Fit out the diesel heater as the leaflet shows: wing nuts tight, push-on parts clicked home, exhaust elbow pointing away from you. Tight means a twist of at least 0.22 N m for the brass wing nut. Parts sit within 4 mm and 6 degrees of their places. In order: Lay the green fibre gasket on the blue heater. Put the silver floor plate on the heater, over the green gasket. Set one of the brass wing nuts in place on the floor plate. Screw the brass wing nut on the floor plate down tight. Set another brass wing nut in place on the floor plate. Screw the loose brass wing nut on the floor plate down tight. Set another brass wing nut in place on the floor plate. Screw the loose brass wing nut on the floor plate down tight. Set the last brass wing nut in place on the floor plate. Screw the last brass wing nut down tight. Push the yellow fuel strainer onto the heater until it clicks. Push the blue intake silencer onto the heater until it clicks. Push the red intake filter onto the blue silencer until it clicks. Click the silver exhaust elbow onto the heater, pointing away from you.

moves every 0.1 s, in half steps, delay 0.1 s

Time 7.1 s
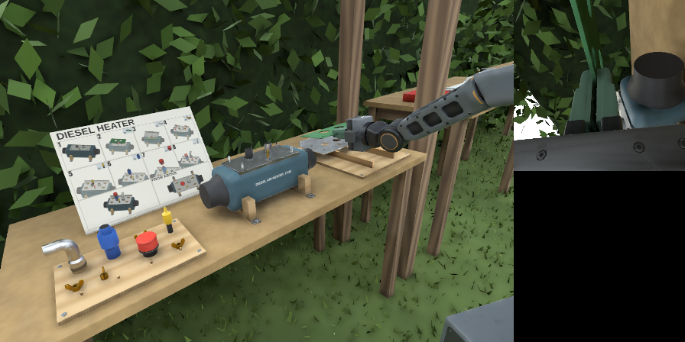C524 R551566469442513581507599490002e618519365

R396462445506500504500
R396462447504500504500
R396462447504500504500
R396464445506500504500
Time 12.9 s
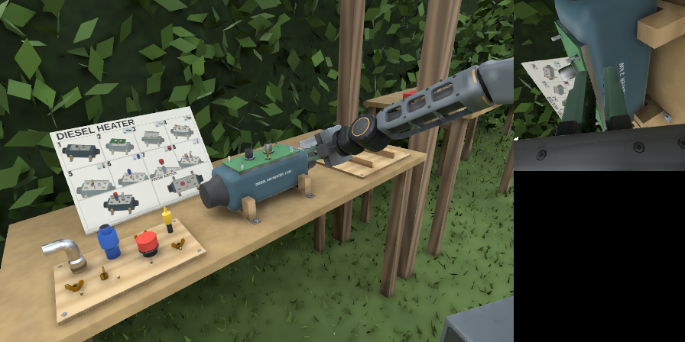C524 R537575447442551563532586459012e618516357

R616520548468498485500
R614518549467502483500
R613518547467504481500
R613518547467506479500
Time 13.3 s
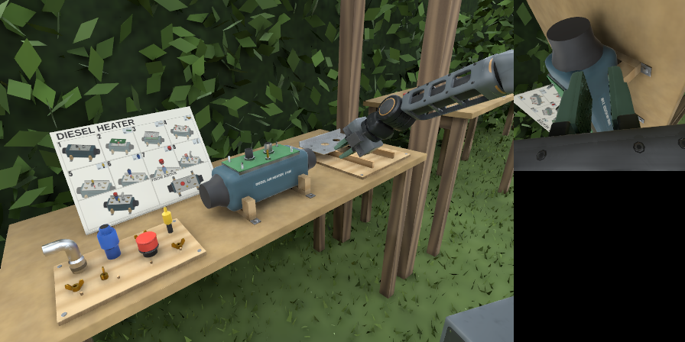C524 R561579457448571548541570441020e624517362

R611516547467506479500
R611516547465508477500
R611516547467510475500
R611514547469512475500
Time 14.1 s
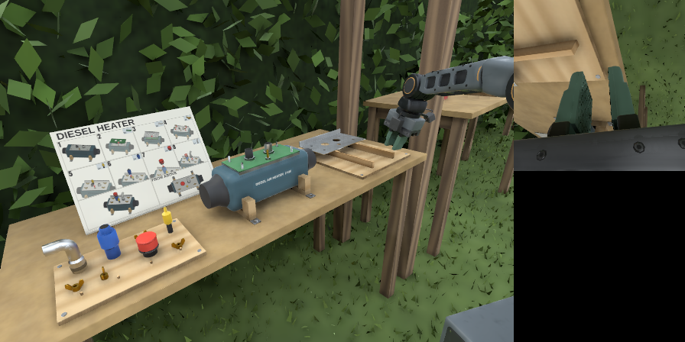C524 R609585476483598512546518413020e630532388

R587510537481514477500
R561508526487510482500
R534504515494506488500
R514502506
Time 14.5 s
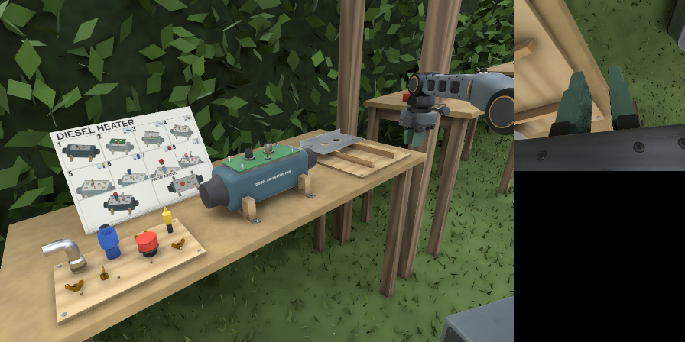C524 R626587482498600501539501408020e632544398

hold
R498500500500500500500
hold
hold
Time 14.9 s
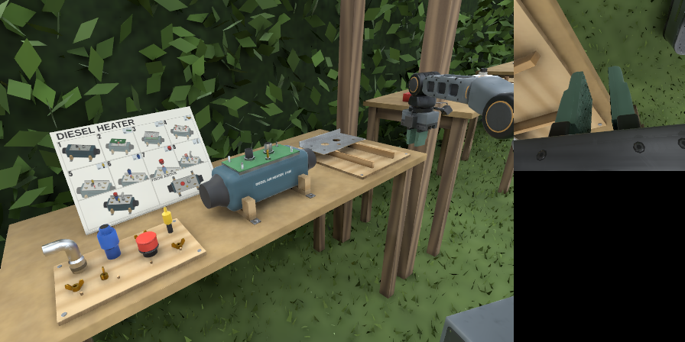C524 R627587483500600500539500408020e632544399

B502500501
B509500503
B520500507
B531500512
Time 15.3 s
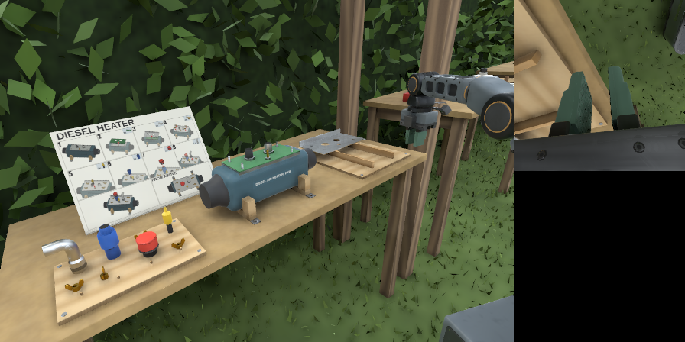C524 R626587485500600500539500408020e631544402

B541501516
B550501519
B557501521
B563501522
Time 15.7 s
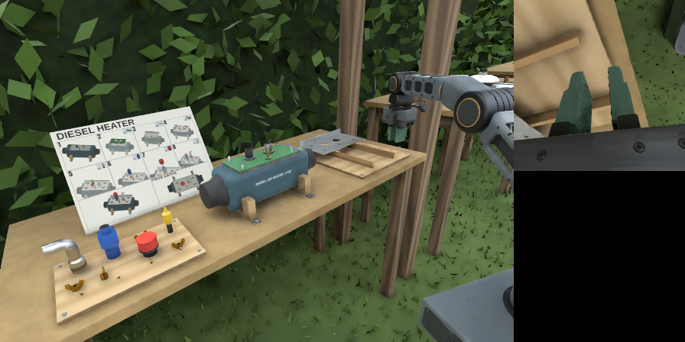C524 R613587502500600500544500410020e621544421

B567502525
R498500500 B569502525
B569502524
B567501522
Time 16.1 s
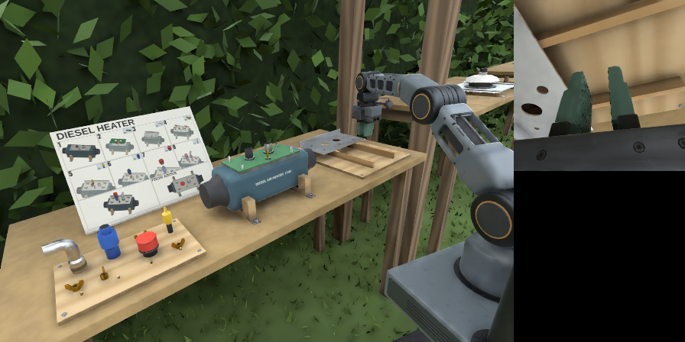C524 R591587526500600500550500413020e606544447

B563501522
B557501521
B550501520
R502500500 B542501515
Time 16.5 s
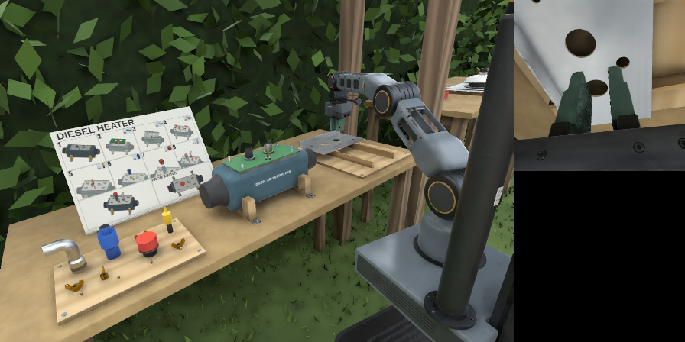C524 R571587548500600500555500417020e591544468

B532501511
R502498500 B521500507
B510500503
hold
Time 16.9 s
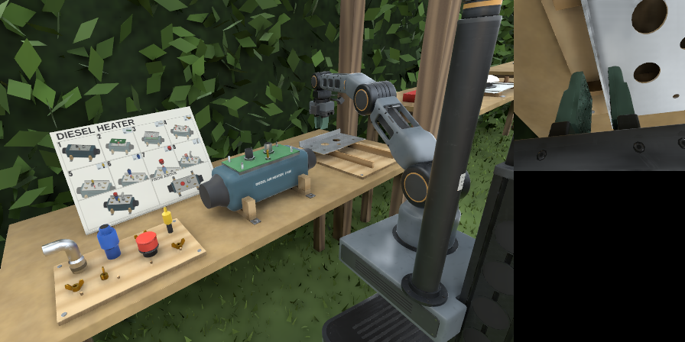C524 R561587557500600500558500418020e585544477

hold
hold
hold
R500510498
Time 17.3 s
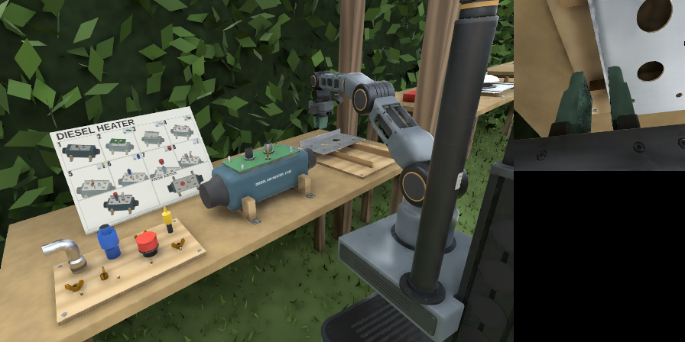C524 R561587557500600500558500419020e585544477

R500520496
R502534494
R502544496
R500546498
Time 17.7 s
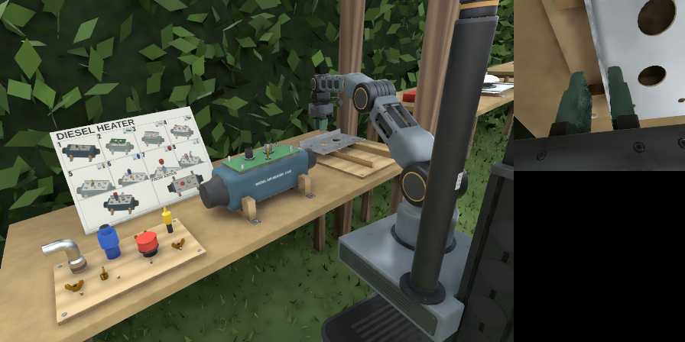C524 R561592556500600500558500419020e585543475

R500538500
R500524498
R500514498
R500506500
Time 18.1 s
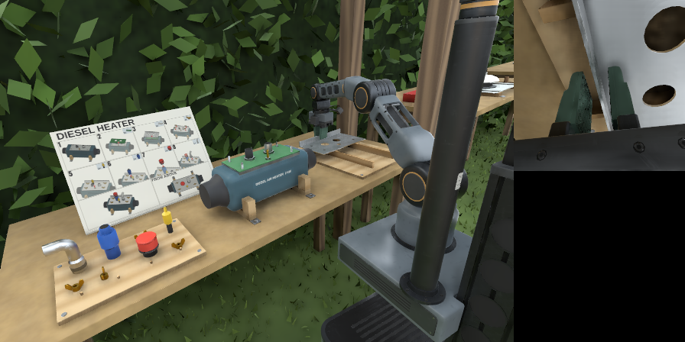C524 R561599556500600500558500419020e585543476

hold
R500500500500500500480
hold
hold
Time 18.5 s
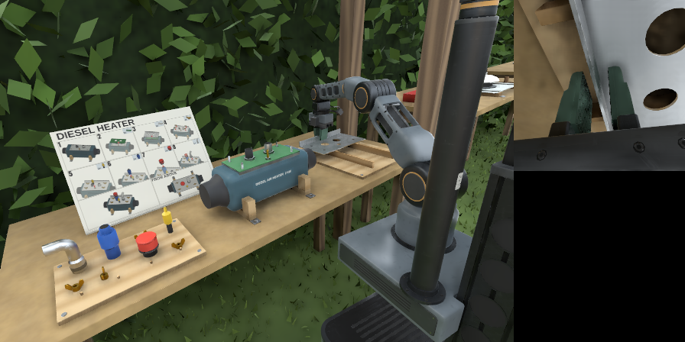C524 R561600556500600500558500419020e585543476

hold
hold
hold
hold
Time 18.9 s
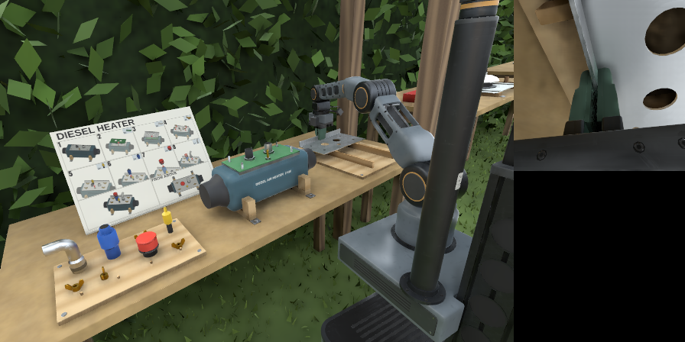C524 R561600556500600500558500419003e585543476

hold
R500490500
R500478500
R496452496
R490432488
R475416469
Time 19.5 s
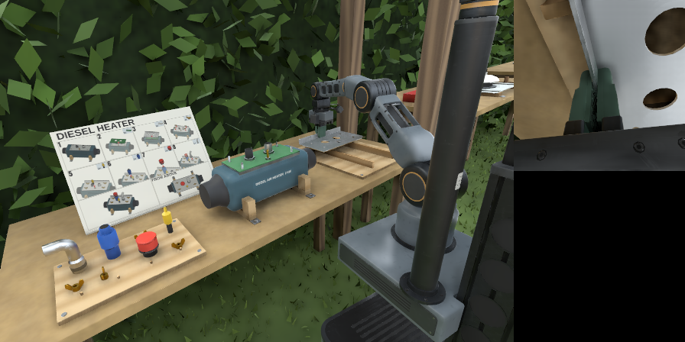C524 R561593556500600500558500419003e585541474

R460414449
R442424430
R429438416
R423452406
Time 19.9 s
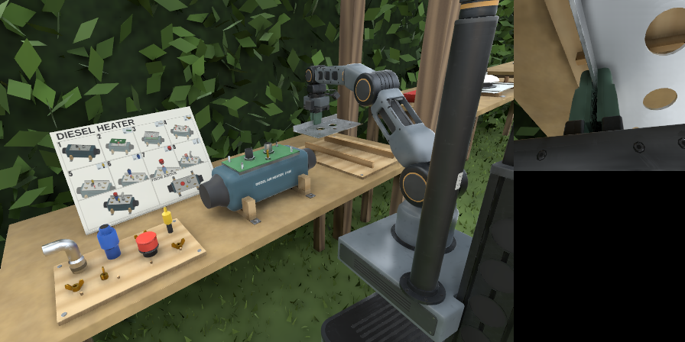C524 R551577544500600501558501418003e582532464

R421460402
R419464402
R417466402
R417466400
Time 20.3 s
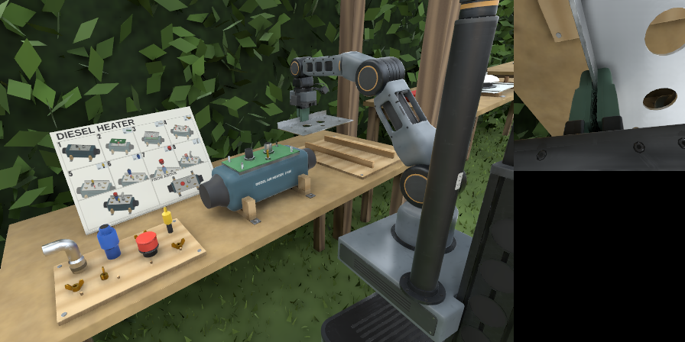C524 R534569524500600501558501418003e579524451

R419466400
R419466400
R419468400498500498500
R417468402
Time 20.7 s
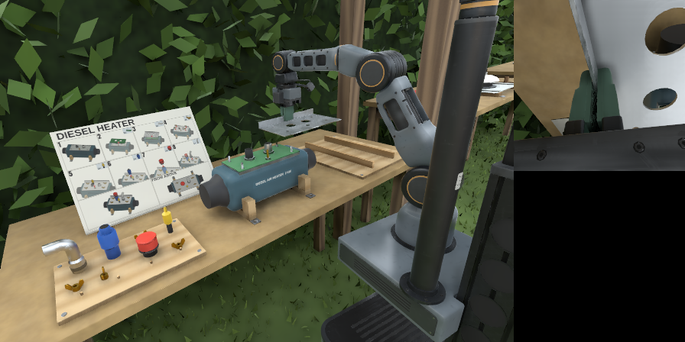C524 R517562503500600501558501418003e575521442

R417468402
R417470400
R417478400
R421494406
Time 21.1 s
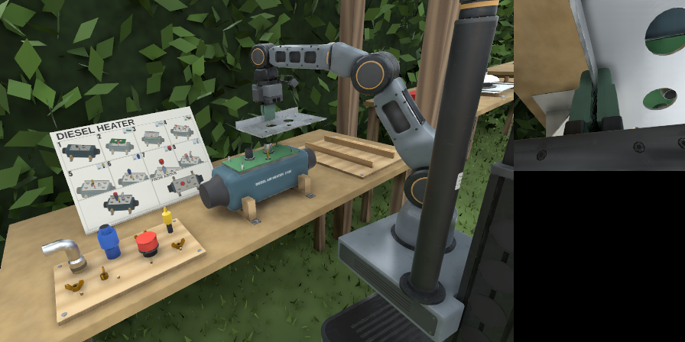C524 R500556483500600501558500418003e568523437

R429512416
R448532438
R465544459
R483540478
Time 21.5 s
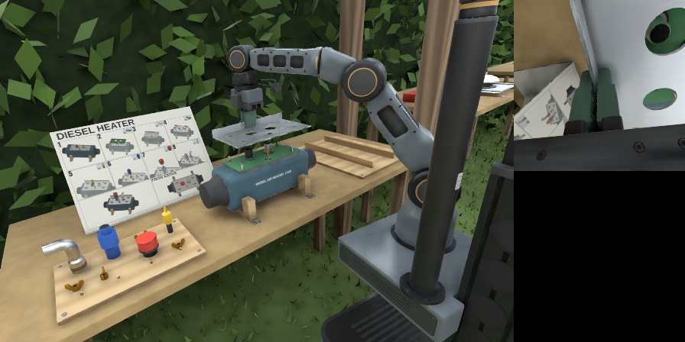C524 R486559467500600501558500418003e562525433

R494526490
R500510498
R500502500
hold
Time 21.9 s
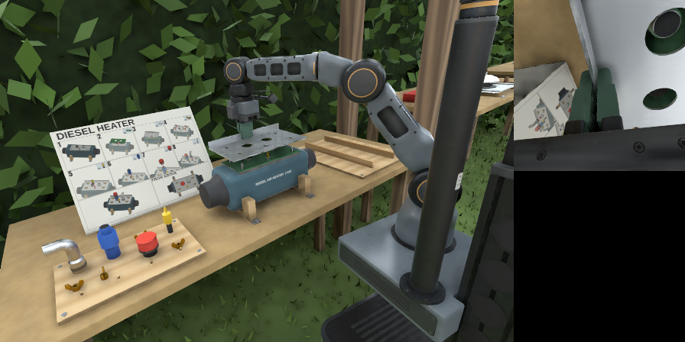C524 R485564465500600500558500418003e562525432

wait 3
R502500500
R504504500
R504508500
R504510500
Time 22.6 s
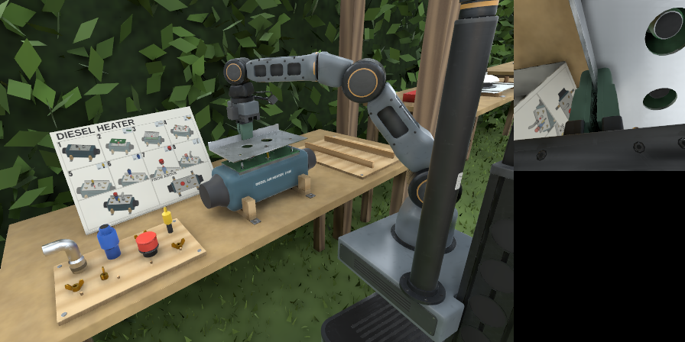C524 R485565465500600500558500418003e562524432

R504510500496498498500
R504510500
R502510500498500500500
R500508498
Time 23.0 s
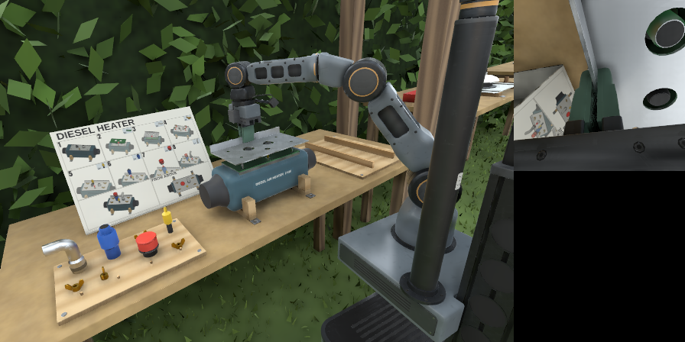C524 R486568465500600499558499419003e563524432

R502508498
R502510500
R502510500
R500510500
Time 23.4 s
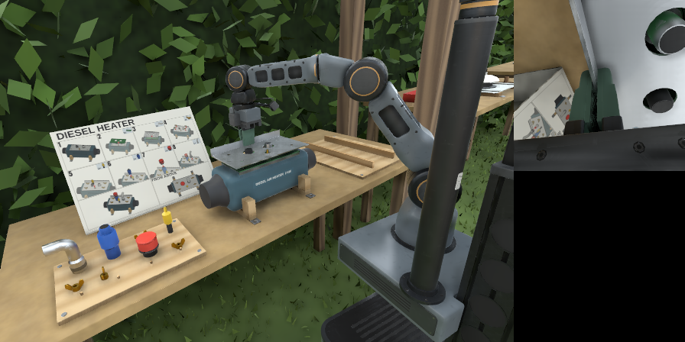C524 R486570465500600499558499419003e563524432

R500510500
R500510500
R502508500
R502508500
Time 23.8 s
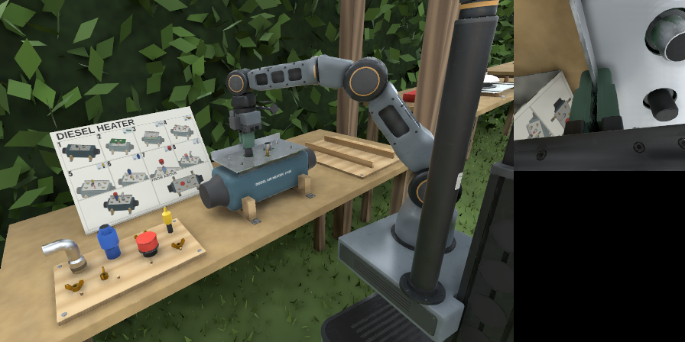C524 R485573465500600499558499419003e563524432

hold
R500502500
hold
hold
R500500500500500500511
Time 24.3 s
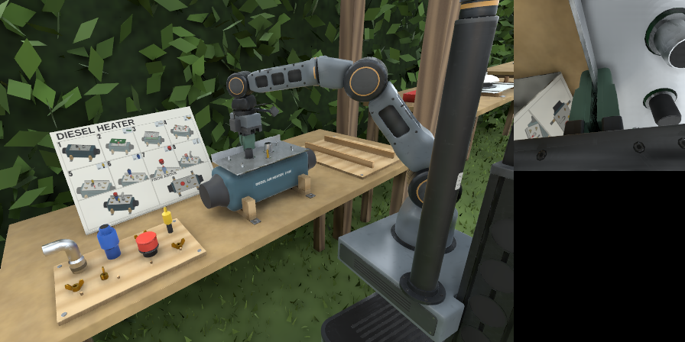C524 R486574465500600499558499419003e563524432

hold
hold
hold
hold
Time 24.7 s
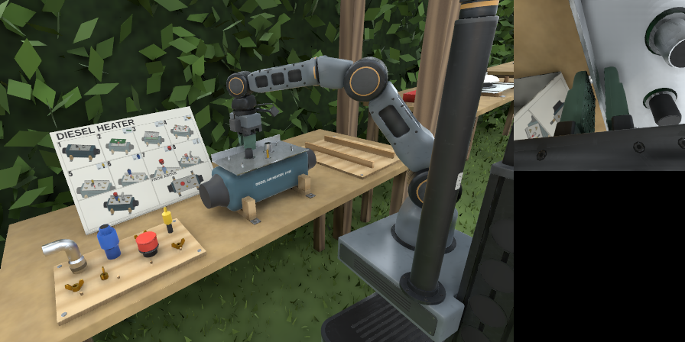C524 R486574465500600499558499419014e563524432

hold
R502498500
R502488500e500488500
R500474500e500472500
R500460500e500460500
R500450500e500458500
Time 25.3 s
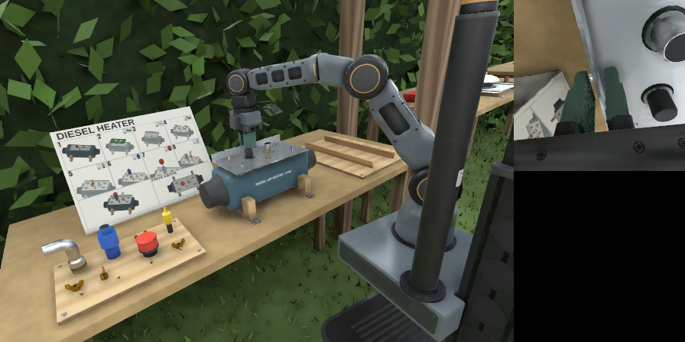C524 R486570465500600499558499419014e563519432

R500446500e500458500
R500452500e500458500
R500458500e500458500
R500460500e500458500
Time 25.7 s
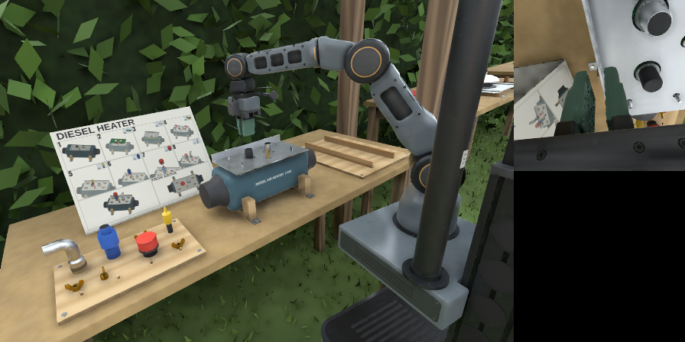C524 R486560465500600499558499419014e563510432

R500460500e500458500
R500458500e500458500
R500456500e500458500
R500458500e500458500
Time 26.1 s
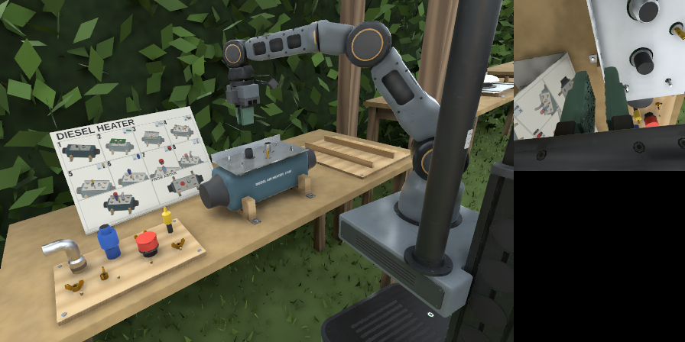C524 R486551465500600499558499419014e563501432

R500460500e500458500
R500464500e500458500
R500472500e500458500
R500484500e500472500
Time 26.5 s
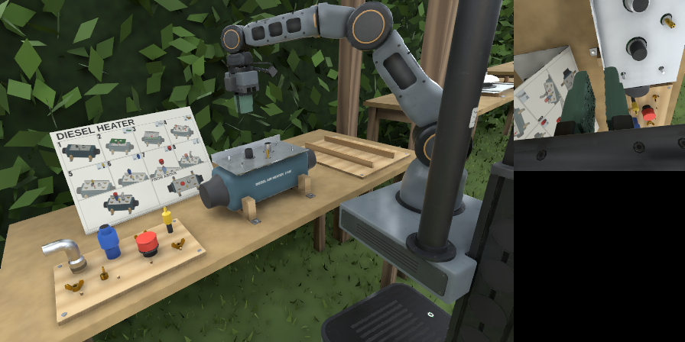C524 R486543465500600499558499419014e563492432

hold
hold
hold
hold
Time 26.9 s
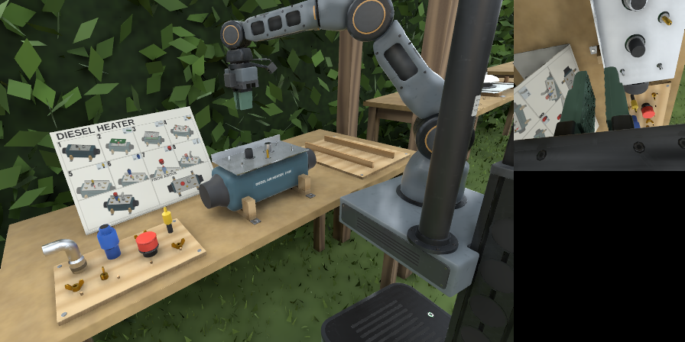C524 R486542465500600499558499419014e563491432

hold
B496500504
B487500513
R502498498 B475499526
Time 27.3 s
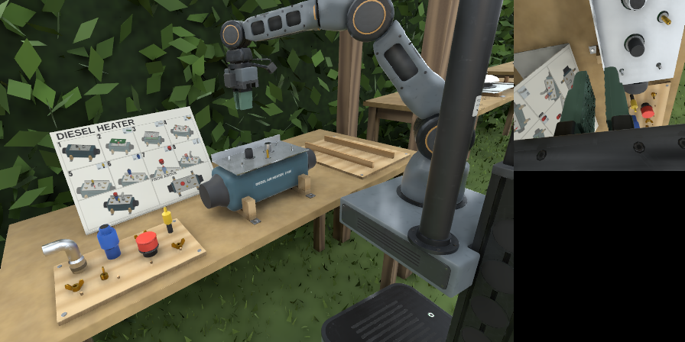C524 R486542462500600499559499419014e564491429

R502498494 B464499540
B454498550
B446497558
R500498498 B439496565
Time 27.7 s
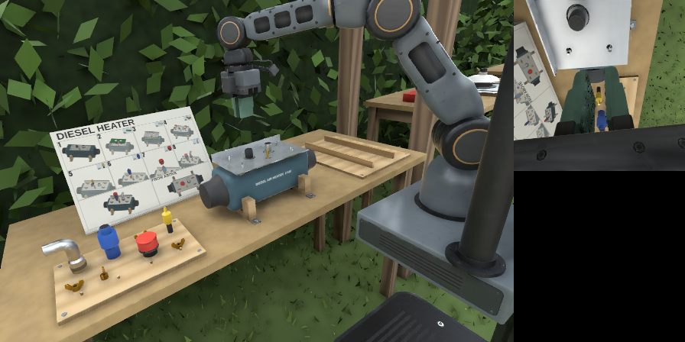C524 R488542428500600499570499429014e569491407

B435496568
B433496569
B433496569
B436496568
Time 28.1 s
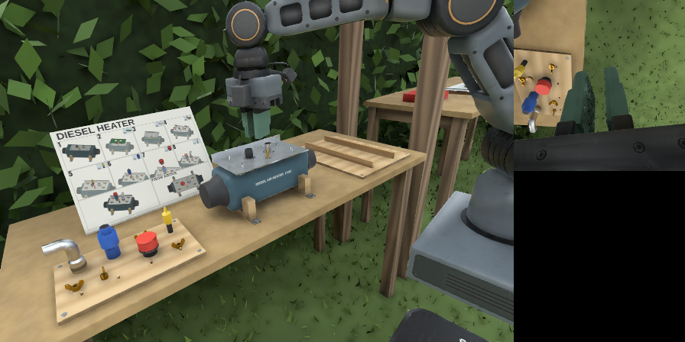C524 R500541378500600499583499444014e584491375

B440496563
B447497555
B456498544
B467498534
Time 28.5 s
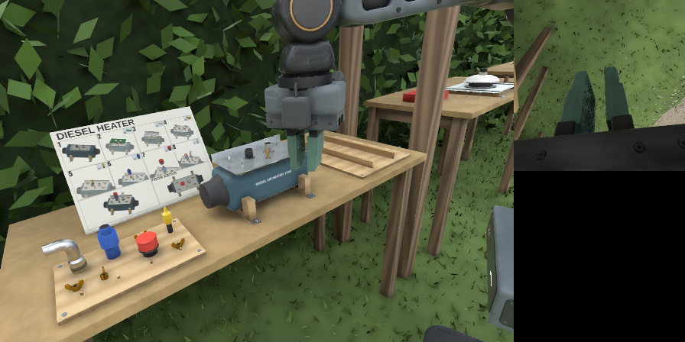C524 R518541340500600500591500459014e601491351

R498500504 B478499523
B489499510
R498500506 B501499505
R498502504 B511500510
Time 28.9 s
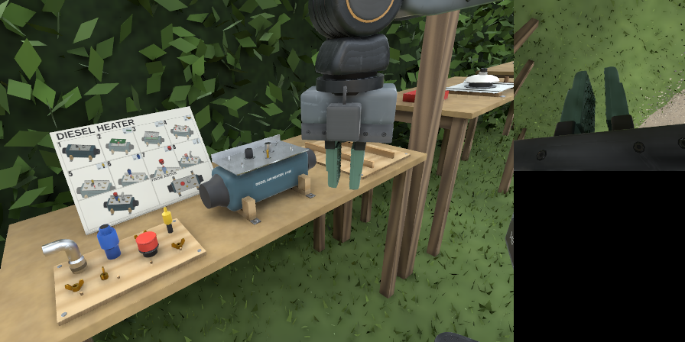C524 R523541332500600500593500463014e606491346

B521500522
R500500498 B530500533
B538501542
B546502549
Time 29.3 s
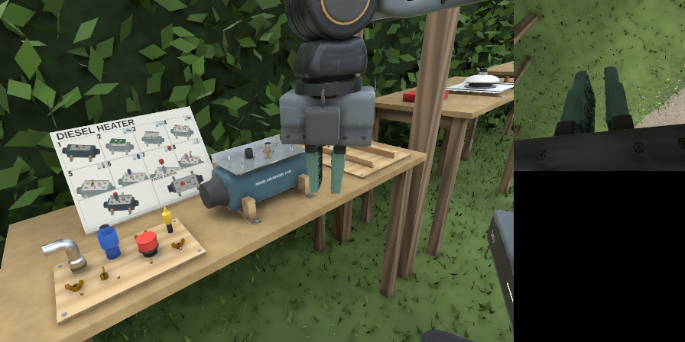C524 R514541328501600499595499470014e596491347

R500500498 B553503555
B559503559
B563504563
B567505567
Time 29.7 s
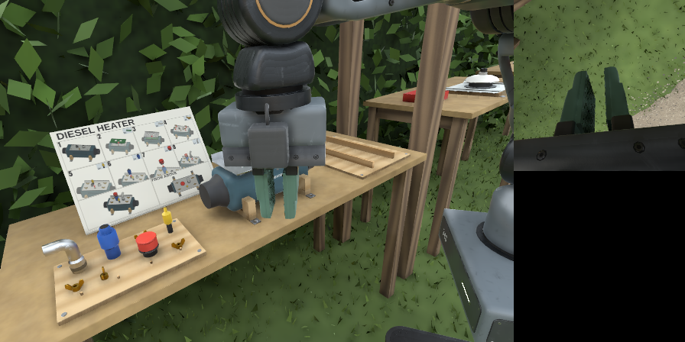C524 R497541314501600500599499486014e575491347

B570505569
B572505568
B572505568
B571505568
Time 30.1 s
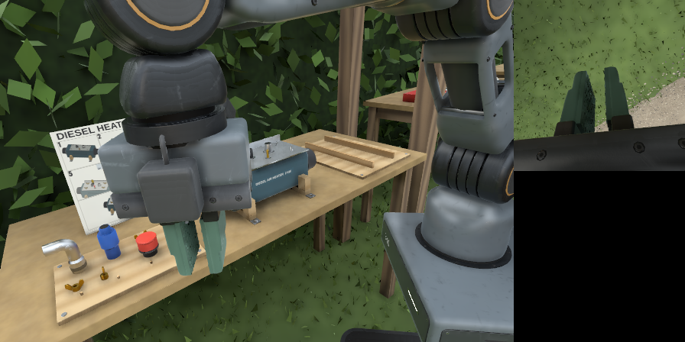C524 R480541294501600500600499506014e549491342

B568505564
B564504560
B560504555
B554503550
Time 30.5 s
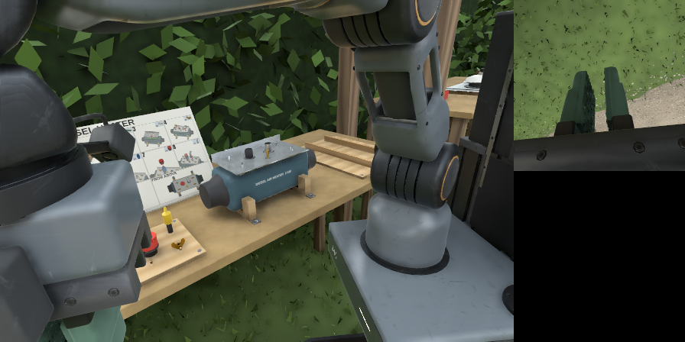C524 R468541273501600500597499524014e527491333

B547503543
B539502535
B531502528
B522501519
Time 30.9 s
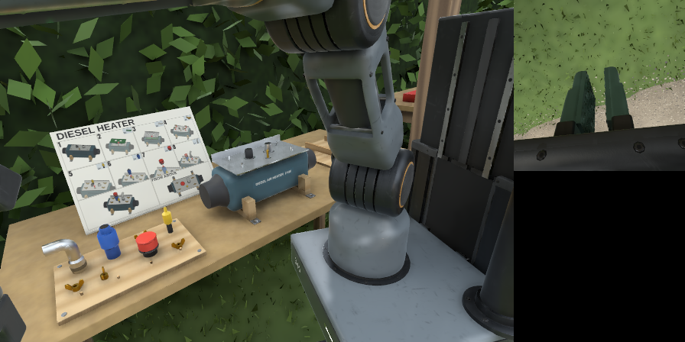C524 R462542259501600500593499535014e514491326

R500498502 B513501511
hold
hold
hold
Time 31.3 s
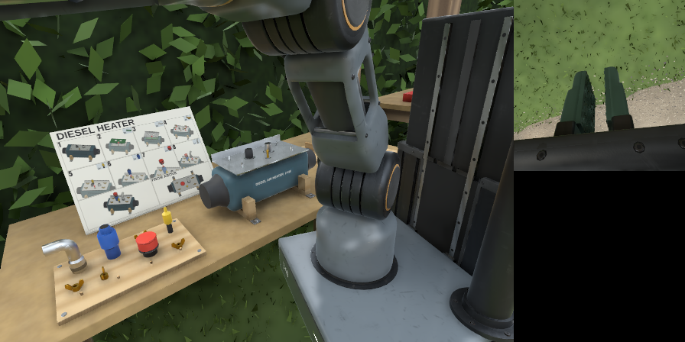C524 R460541257501600500593499537014e511491325

hold
hold
hold
hold
